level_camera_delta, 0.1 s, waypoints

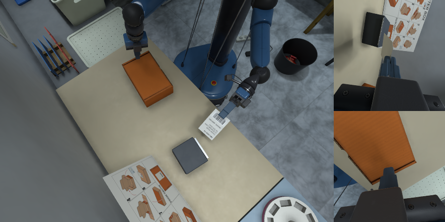R -177 702 527, -14 99 -3, -96 -14 -25, 0. L 195 708 223, -68 24 -69, -17 -97 -17, 0. Base. Camera 1617, -5 94 33, 100 5 0

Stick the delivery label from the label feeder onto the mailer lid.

R499501500500500500500 L499500501499501500499 B507418563
